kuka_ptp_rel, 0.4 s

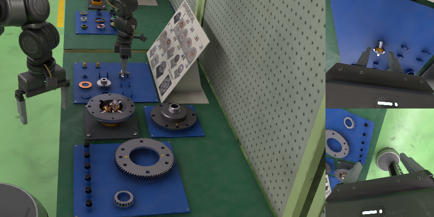R joints 139 50 -131 126 -72 23 -155, 420 -360 312, 0 0 -100, -73 -69 0, 110. L joints 90 42 -119 79 -61 5 -40, 557 405 52, 0 0 -100, 20 -98 0, 50. Torso joints 784. Base. Camera 707 -1318 987, 2 83 -55, 100 3 9

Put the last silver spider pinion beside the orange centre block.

R: PTP_REL {A1 -0.02, A2 0.01, A3 -0.01, A4 -0.04, A5 0.00, A6 -0.01, A7 -0.05}
L: PTP_REL {A1 -1.81, A2 -0.70, A3 -0.11, A4 -1.67, A5 1.40, A6 -0.28, A7 -0.63}
